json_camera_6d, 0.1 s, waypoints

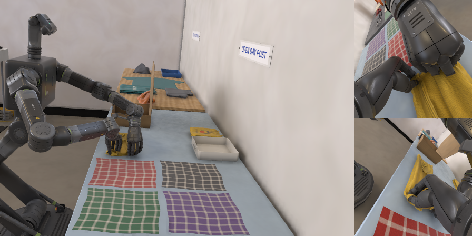R -341 171 1659, -10 90 42, -2 -42 91, 0, tips 15 40 125, 22 54 127, 6 51 126, -13 47 122, -28 49 109. L -238 180 1669, -10 93 35, -16 -36 92, 1, tips 15 -35 124, 22 -51 126, 5 -50 126, -12 -47 121, -28 -49 109. Base. Camera 674, 10 -96 -28
{"right": {"position": [-0.341, 0.171, 1.659], "rotation": [-0.995, -0.081, -0.058, -0.019, -0.419, 0.908], "gripper": 0.000, "thumb": [0.015, 0.040, 0.125], "index": [0.022, 0.054, 0.127], "middle": [0.006, 0.051, 0.126], "ring": [-0.013, 0.047, 0.122], "little": [-0.028, 0.049, 0.109]}, "left": {"position": [-0.238, 0.180, 1.669], "rotation": [-0.982, -0.041, -0.186, -0.159, -0.358, 0.920], "gripper": 0.001, "thumb": [0.015, -0.035, 0.124], "index": [0.022, -0.051, 0.126], "middle": [0.005, -0.050, 0.126], "ring": [-0.012, -0.047, 0.121], "little": [-0.028, -0.049, 0.109]}, "base": [0.000, 0.000, 0.000]}

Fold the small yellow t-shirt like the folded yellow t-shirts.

{"right": {"position": [-0.341, 0.164, 1.656], "rotation": [-0.995, -0.085, -0.060, -0.019, -0.414, 0.910], "gripper": 0.001, "thumb": [0.020, 0.081, 0.101], "index": [0.018, 0.026, 0.113], "middle": [0.005, 0.039, 0.119], "ring": [-0.013, 0.048, 0.122], "little": [-0.028, 0.050, 0.109]}, "left": {"position": [-0.238, 0.173, 1.668], "rotation": [-0.982, -0.043, -0.186, -0.159, -0.359, 0.920], "gripper": 0.000, "thumb": [0.021, -0.076, 0.102], "index": [0.019, -0.027, 0.114], "middle": [0.005, -0.036, 0.119], "ring": [-0.012, -0.048, 0.122], "little": [-0.028, -0.050, 0.109]}, "base": [0.000, 0.001, 0.000]}
